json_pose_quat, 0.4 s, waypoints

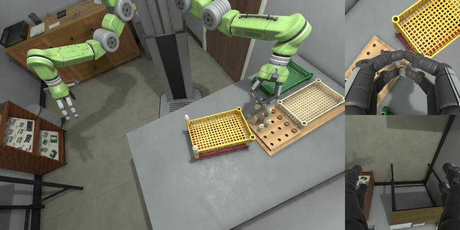R 469 -454 232, 25 -16 -96, 85 51 13, 126, tips 18 -74 147, 18 74 147, -18 74 147, -18 -74 147. L 512 436 223, 45 -22 -87, -45 -89 0, 0, tips 18 7 143, 18 -4 142, -18 -11 146, -18 12 145. Base. Camera 882 189 807, -49 -17 -86, -2 98 -18
{"right": {"position": [0.469, -0.454, 0.232], "rotation": [0.149, 0.493, 0.857, -0.008], "gripper": 0.126, "thumb": [0.018, -0.074, 0.147], "index": [0.018, 0.074, 0.147], "middle": [-0.018, 0.074, 0.147], "ring": [-0.018, -0.074, 0.147]}, "left": {"position": [0.512, 0.436, 0.223], "rotation": [0.058, 0.940, -0.222, 0.251], "gripper": 0.000, "thumb": [0.018, 0.007, 0.143], "index": [0.018, -0.004, 0.142], "middle": [-0.018, -0.011, 0.146], "ring": [-0.018, 0.012, 0.145]}, "base": [0.000, 0.000, 0.000]}

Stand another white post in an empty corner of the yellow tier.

{"right": {"position": [0.468, -0.454, 0.232]}, "left": {"position": [0.502, 0.375, 0.243], "rotation": [0.096, 0.903, -0.344, 0.240], "thumb": [0.019, 0.003, 0.140], "index": [0.018, 0.003, 0.137], "middle": [-0.018, 0.006, 0.137], "ring": [-0.018, -0.006, 0.137]}}
